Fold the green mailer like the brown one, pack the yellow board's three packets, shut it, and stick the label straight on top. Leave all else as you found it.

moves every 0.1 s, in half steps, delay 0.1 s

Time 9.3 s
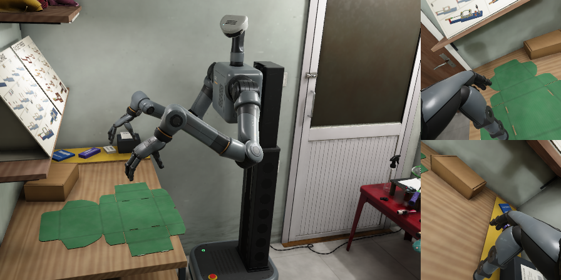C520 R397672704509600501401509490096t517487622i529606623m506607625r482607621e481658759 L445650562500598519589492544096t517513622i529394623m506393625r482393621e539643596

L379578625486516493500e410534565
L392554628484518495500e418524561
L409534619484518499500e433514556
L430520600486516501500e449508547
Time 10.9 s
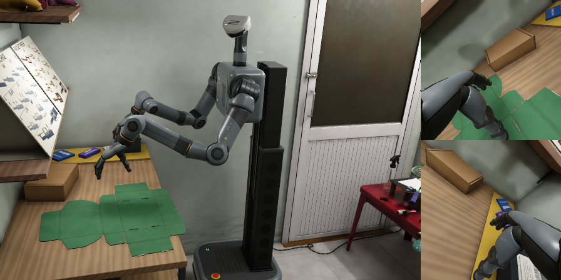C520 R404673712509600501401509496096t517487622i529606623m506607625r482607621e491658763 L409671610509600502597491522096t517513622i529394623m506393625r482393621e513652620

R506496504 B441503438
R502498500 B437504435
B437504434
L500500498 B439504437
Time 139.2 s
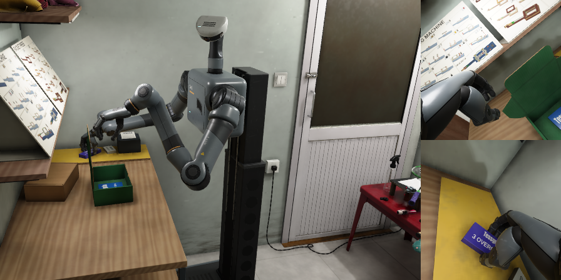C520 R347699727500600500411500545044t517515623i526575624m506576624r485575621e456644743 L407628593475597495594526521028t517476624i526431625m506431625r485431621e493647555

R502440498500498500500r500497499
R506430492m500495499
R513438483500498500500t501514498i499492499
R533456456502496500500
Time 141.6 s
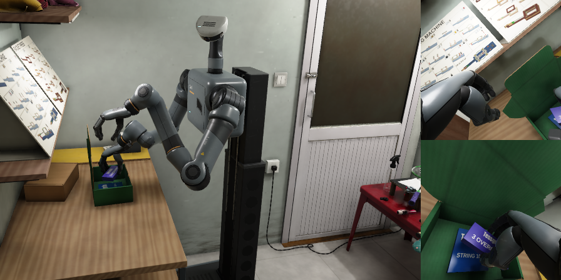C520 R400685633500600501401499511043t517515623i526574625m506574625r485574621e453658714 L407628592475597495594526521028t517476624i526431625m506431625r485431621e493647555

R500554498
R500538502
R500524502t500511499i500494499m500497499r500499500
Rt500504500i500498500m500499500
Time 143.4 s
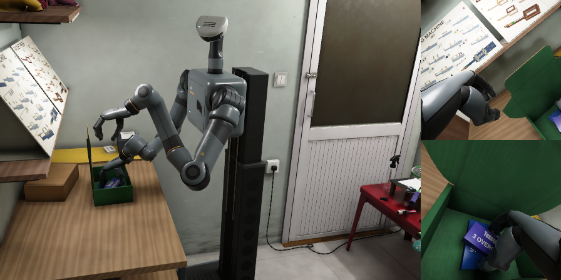C520 R400698632500600500401500510067t517505624i527588625m506589625r484588621e455659714 L407628592475597495594526521028t517476624i526431625m506431625r485431621e493648555

R495412520500504498500e484492503
R489438543502510498500t500498500i500502500m500502500r500503500
R480468573502518498500t500492500i501508500m500508500r499508500
R474492599502524498500t500487500i501513500m500513500r499511500
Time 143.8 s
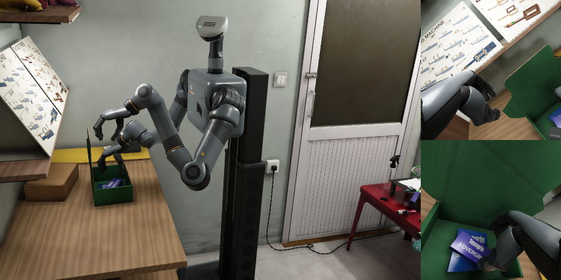C520 R399682636500600500401500514068t517505624i527589625m506589625r484589621e453658715 L407628592475597495594526521028t517476624i526431625m506431625r485431621e493647555

R472502611504526498500t500487499i501513499m500514500r499513500e525490558
R472504611504526498500e523486555
R472504607504526498500e523486549
R472504607504526498500r500502500e525486546
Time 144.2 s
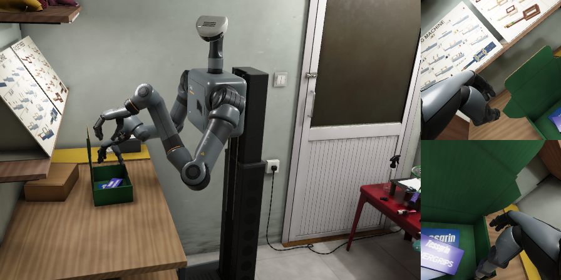C520 R393682658502600502405501532096t517491623i529603624m506604625r482603621e458656726 L407628593475597495594526520028t517476624i526431625m506431625r485431621e493647555

R470502606504526498500t500499500e524486541
R470502610504526498500e522486539
R472502611504526498500e520486535
R472504609504526498500e518486531
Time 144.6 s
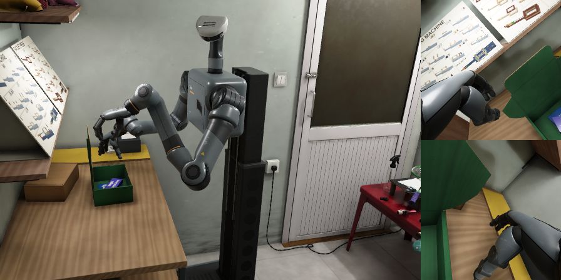C520 R387682682505600503413502550096t517489623i529604624m506605625r482605621e463653736 L407628592475597495594526521028t517476624i526431625m506431625r485431621e493647555

R470504608504526498500e514486527
R470502608504526500500e511486523
R470502608504526500500e507486520
R472504609504526498500e503486518
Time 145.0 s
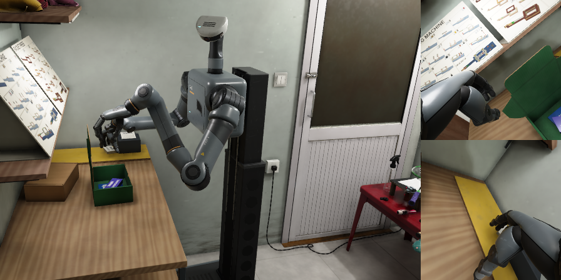C520 R380683706507600505425502566096t517489623i529604624m506605625r482605621e467650742 L407628592475597495594526521028t517476624i526431625m506431625r485431621e493648555

R472502609504526498500e497486514
R472502609504526498500e493486514
R472502607504526498500e487486511
R472502601504524500500e483488509
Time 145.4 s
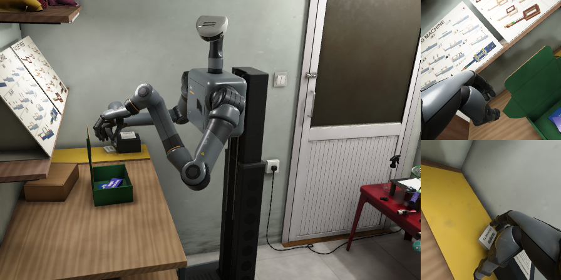C520 R374684729509599505439502579096t517489623i529604624m506605625r482605621e466647745 L407628593475597495594526521028t517476624i526431625m506431625r485431621e493647555

R482502563504514500500
hold
R500498500
hold
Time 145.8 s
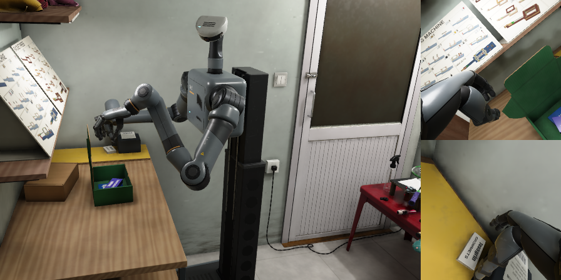C520 R370685744511599506448500586096t517489623i529604624m506605625r482605621e464645747 L407628593475597495594526520028t517476624i526431625m506431625r485431621e493648555

hold
hold
hold
R500502498
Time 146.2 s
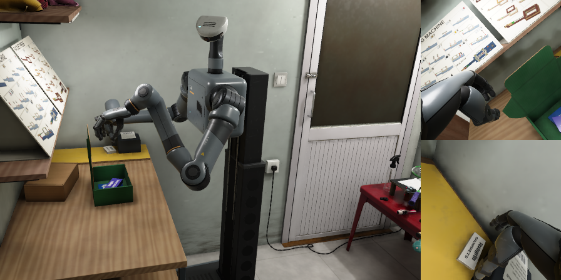C520 R370684743510599507448500585096t517489623i529604624m506605625r482605621e464645747 L407628593475597495594526521028t517476624i526431625m506431625r485431621e493648555

hold
hold
hold
R500526498
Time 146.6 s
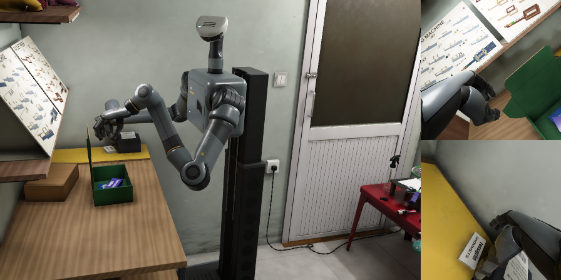C520 R370685743510599507448500585096t517489623i529604624m506605625r482605621e464645746 L407628592475597495594526521028t517476624i526431625m506431625r485431621e493648555

R498550498
R500556498
R500546498t500504501i499495501m500498500r500497500
R500538498t500506501i499492501m500495500r500495500
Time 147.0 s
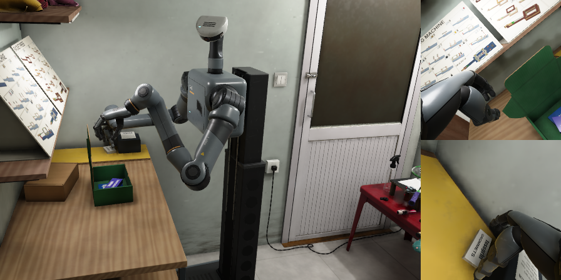C520 R370693743511599507448500585096t517489623i529604624m506605625r482605621e465647745 L407628593475597495594526521028t517476624i526431625m506431625r485431621e493648555

R500532500
R500518500i500495500m500495500r500495500
R500506500i500496500m500495500r500495500
Rt500484494i500496500m500495500r500495500
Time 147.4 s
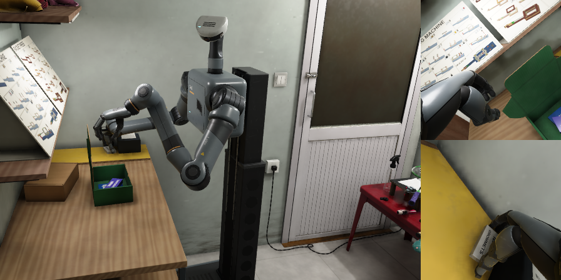C520 R370700743511599507448500585087t517495623i528596625m506600625r483600621e465648743 L407628593475597495594526521028t517476624i526431625m506431625r485431621e493648555

R502500500t500476491i500496500m500495500r500495500
Rt500477490i500496500m500495500r500495500
Ri500496500m500495500r500495500
Ri500496500m500495500r500495500
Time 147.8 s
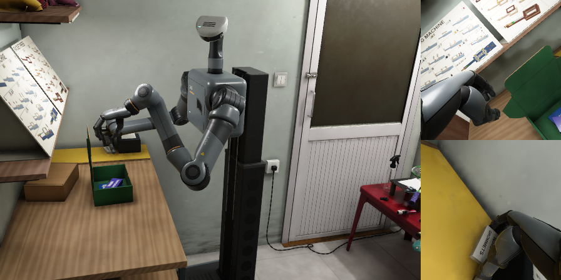C520 R370700743510599507448500585096t517475617i528591625m506594625r483593621e465648743 L407628593475597495594526521028t517476624i526431625m506431625r485431621e493648555

Ri500496500m500495500r500495500
Ri500496500m500495500r500495500
Ri500496500m500495500r500495500
Ri500496500m500495500r500495500
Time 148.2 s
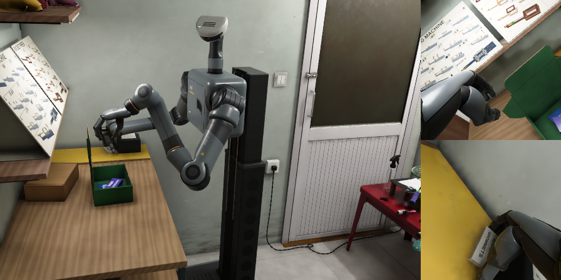C520 R370700743510599507448500585096t517470613i527587625m506588625r484588621e465648743 L407628593475597495594526521028t517476624i526431625m506431625r485431621e493648555

Ri500496500m500495500r500495500
Ri500496500m500495500r500495500
Ri500495500m500495500r500495500
Rm500495500r500495500
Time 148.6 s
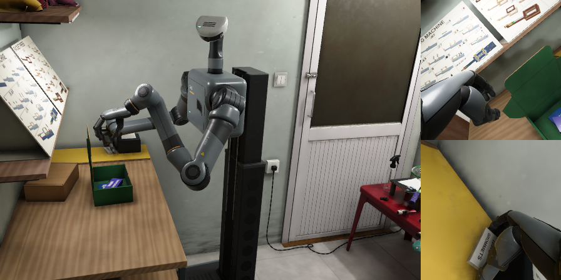C520 R370700743510599507448500585096t517470613i527583625m506582625r484581621e465648743 L407628593475597495594526521028t517476624i526431625m506431625r485431621e493648555

Ri500495500m500495500r500495500
Ri500495500m500495500r500495500
Ri500495500m500495500r500495500
Ri499495500m500495500r500495500
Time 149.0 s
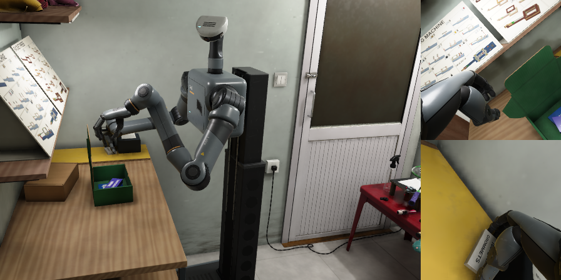C520 R370700743510599507448500585091t517470613i526579625m506576625r485575621e465648743 L407628593475597495594526521028t517476624i526431625m506431625r485431621e493648555

Ri499495500m500495500r500495500
Ri499494500m500495500r500495500
Ri499494500m500495500r500495500
Ri499493500m500494500r500495500
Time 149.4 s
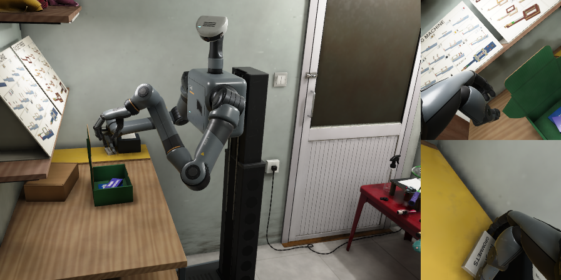C520 R370700743510599507448500585087t517470613i526575625m506571625r485570621e465648743 L407628593475597495594526521028t517476624i526431625m506431625r485431621e493648555

Ri499493499m500494499r500495500
Ri499493499m500494499r500495500
Ri499493499m500495500r500495500
Rm500496500r500495500
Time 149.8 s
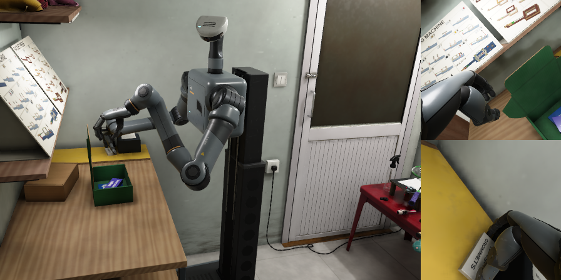C520 R370700743510599507448500585079t517470613i525567625m506563624r486563621e465648743 L407628593475597495594526521028t517476624i526431625m506431625r485431621e493648555

Ri500496500m500496500r500495500
Ri500496500m500501500r500495500
Ri500496500r500495500
Ri500495500r500495500
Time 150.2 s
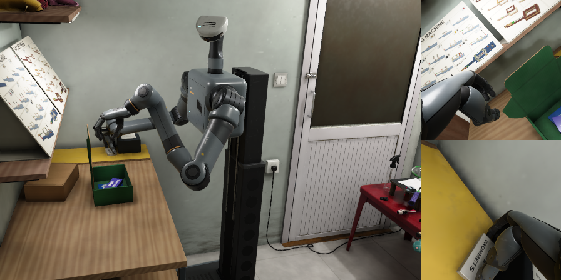C520 R370700743510599507448500585076t517469612i525563625m506560625r486558621e465648743 L407628593475597495594526521028t517476624i526431625m506431625r485431621e493648555

Rt500502501i500499499m500499499r500499500
R500500500t500501501i500500499m500499500r500501500
R500496500t500501500i500501500
R500488500500502500500t500499498i500502500m500501500r500503500
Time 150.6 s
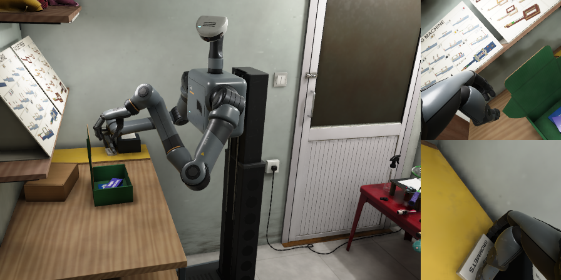C520 R370700743510599506448500585075t517469612i525561624m506561624r487555621e465648743 L407628593475597495594526521028t517476624i526431625m506431625r485431621e493648555

R500476498i500503500m500503500r500503500
R504470492500504500500t500494494i501512500m500512500r499508499e498494506
R511476481500508500500i502521500m500522500r498519500
R516486473500512500500i502524500m500519500r498523500
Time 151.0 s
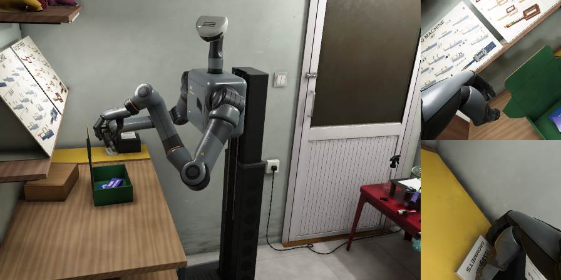C520 R370695742510599506449500586081t517468610i525565624m506565624r486559621e465648744 L407628593475597495594526521028t517476624i526431625m506431625r485431621e493648555

R518490467500514500500i502523500m500520500r498526500
R514494473500512500500i502518500m500521500r498518501
R507496486i502516499m500521500r498519500
Rt500501501r498517500
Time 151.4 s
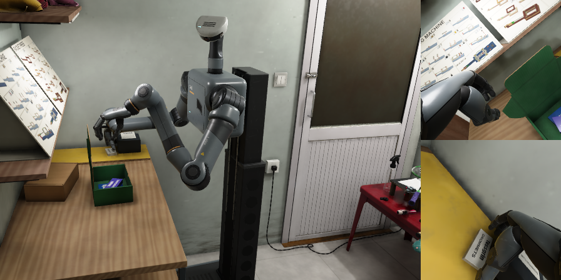C520 R374693736511599505457500590096t517464607i528594625m506591625r484587621e465650741 L407628592475597495594526521028t517476624i526431625m506431625r485431621e493648555

R500500500t500503502r499513499
Rt500504503
Rt500504504
Rt500503504r500501500
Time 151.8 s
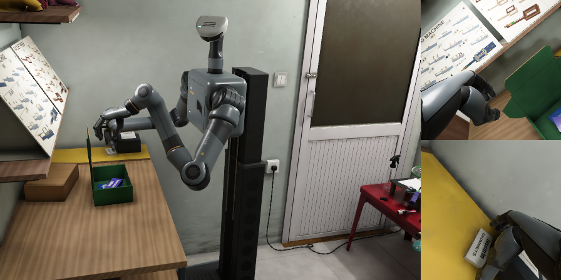C520 R374693735511599505458500591096t517466608i529604624m506605625r482604621e464650741 L407628593475597495594526521028t517476624i526431625m506431625r485431621e493648555

Rt500503504
Rt500503503
Rt500504503
Rt500505503
Rt500505502
Rt500506502
Rt500505502
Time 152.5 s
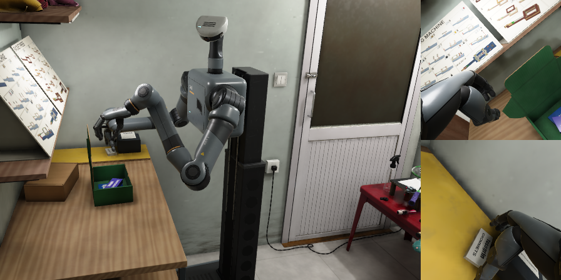C520 R374693735511599505458500591096t517474616i529604624m506605625r482605621e464650741 L407628593475597495594526521028t517476624i526431625m506431625r485431621e493648555

Rt500505502
R500502500t500505503
R496512494502498504500t500505503
R495522488506494508500t500505503
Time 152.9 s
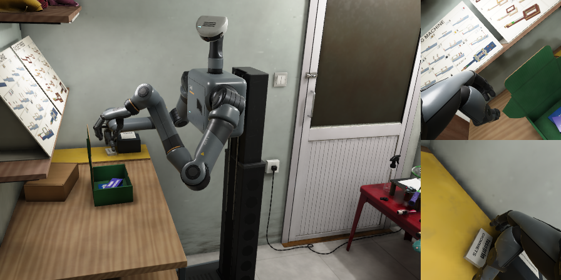C520 R374693735511599505458500591096t517481619i529604624m506605625r482605621e464650741 L407628593475597495594526521028t517476624i526431625m506431625r485431621e493648555

R496528492504494508500t500505502
R498528498502498504500t500505502
R500520500t500504501
hold
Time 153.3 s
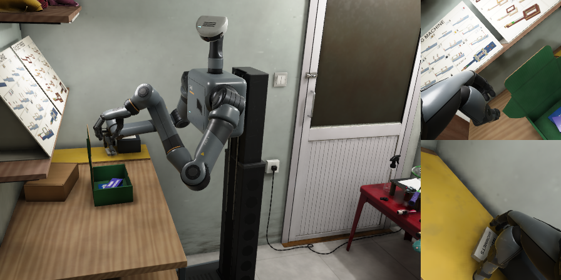C520 R373698734506599508455496589096t517486622i529604624m506605625r482605621e466651740 L407628592475597495594526521028t517476624i526431625m506431625r485431621e493648555

hold
Rt499506501i500496501m500498500r500498500
Rt499510501i499492501m500495500r500495500
hold
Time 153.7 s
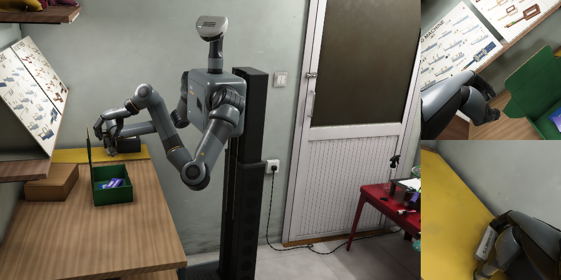C520 R373699734506599508455495589096t517490622i529603624m506605625r482604621e466651740 L407628593475597495594526521028t517476624i526431625m506431625r485431621e493648555

Rt500507500i499495500m500495500r500495500
Rt500506500i500496500m500495500r500495500
Rt500507500i500496500m500495500r500495500
Rt500503500i500500499m500495500r500495500
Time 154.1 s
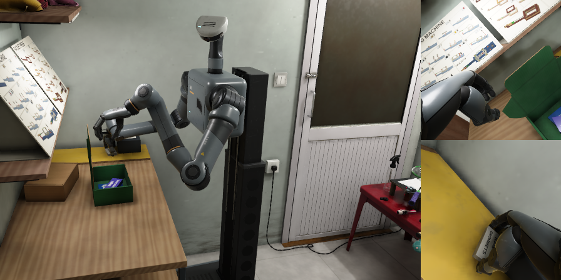C520 R373699734506599508455496589080t517500623i528595625m506598625r483598621e466651740 L407628593475597495594526521028t517476624i526431625m506431625r485431621e493648555

Ri500501500m500495500r500495500
Rt500504501i500498501m500499500r501494500
Rt500510501i500494501
Rt501515501i499492501m500498500
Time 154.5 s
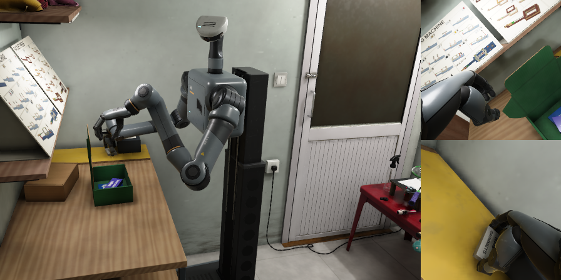C520 R373699734506599508455495589078t517501623i528596624m506595625r483593621e466651740 L407628593475597495594526521028t517476624i526431625m506431625r485431621e493648555

Rt501517500i499491501m500496500r500499500
hold
Rm500495500
hold
Rt501514500
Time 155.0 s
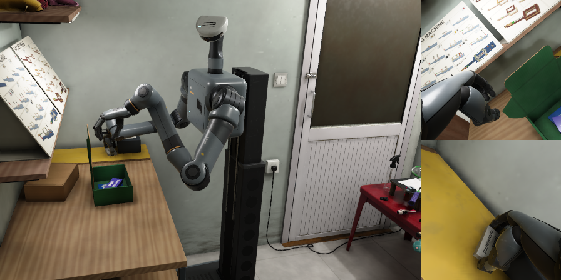C520 R373699734506599508455496589075t516504624i528595625m506596625r484590621e466651740 L407628593475597495594526521028t517476624i526431625m506431625r485431621e493648555

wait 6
R500470500
R500442498e493488512
R502432494
R505440484500496500500
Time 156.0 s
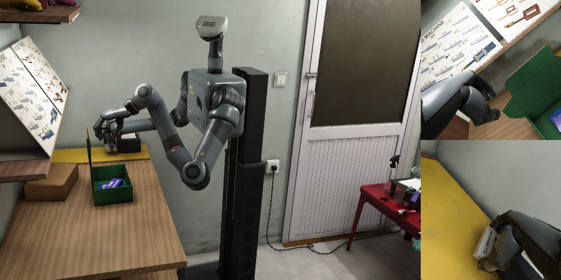C520 R373691734506599508455495589075t516504624i528595625m506596625r484590621e465650741 L407628593475597495594526521028t517476624i526431625m506431625r485431621e493647555

R511460457500488500500
R518480425500478500500
R526494405500474500500e502508492
R528500399500472498500e498508492
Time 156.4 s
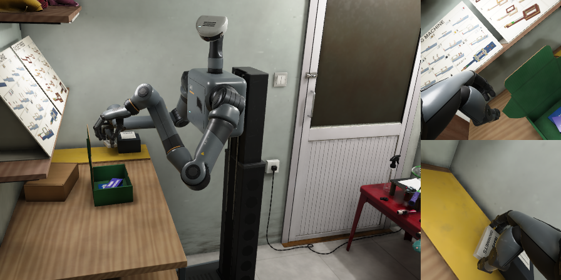C520 R375684722504600509445495584075t516504624i528595625m506596625r484590621e465650741 L407628593475597495594526521028t517476624i526431625m506431625r485431621e493647555

R526500399500472498500e495508486
R526500399498472500500e493510482
R526500399498472500500e491510479
R526500399500472500500e487512475
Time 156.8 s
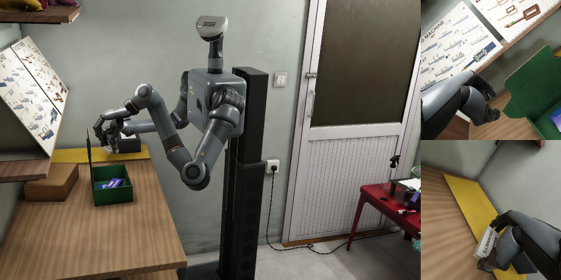C520 R381684700503600509429495570075t516504624i528595625m506596625r484590621e465652738 L407628593475597495594526521028t517476624i526431625m506431625r485431621e493647555

R526498397500472500500e484510473
R528500399498472498500e482510471
R526500399498472498500e480512467
R526500399500472500500e478512463
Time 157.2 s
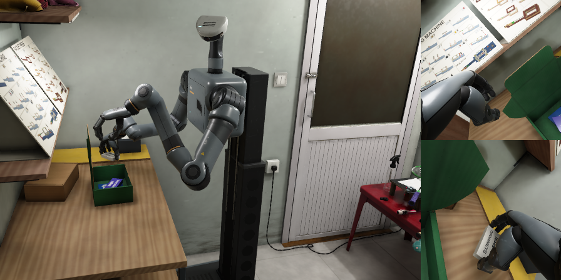C520 R387684678501599510416496554075t516504624i528595625m506596625r484590621e461654732 L407628592475597495594526521028t517476624i526431625m506431625r485431621e493647555

R526500399500472500500e476510461
R526500399498472500500e476508459
R526500399498472500500e477508455
R526500399498472498500e475508450
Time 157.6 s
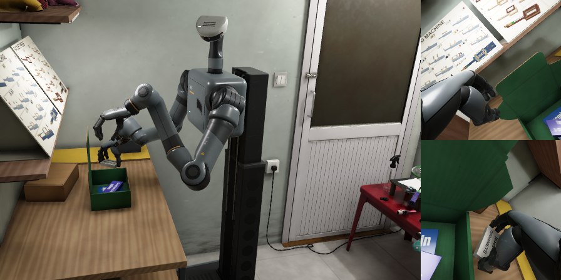C520 R393684657499599510407495535075t516504624i528595625m506596625r484590621e456656724 L407628593475597495594526521028t517476624i526431625m506431625r485431621e493647555

R526500401500472498500e477506449
R526502403500474500500e479504449
R521514419498478500500e486502459
R515528441498484500500e494502474
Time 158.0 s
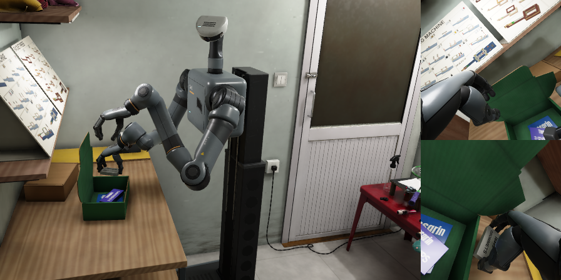C520 R398684635497599510401496516075t516504624i528595625m506596625r484590621e451658712 L407628592475597495594526521028t517476624i526431625m506431625r485431621e493647555

R510538469498490500500
R502540492
R500530502
R500518502t502511500i500493501m500496500
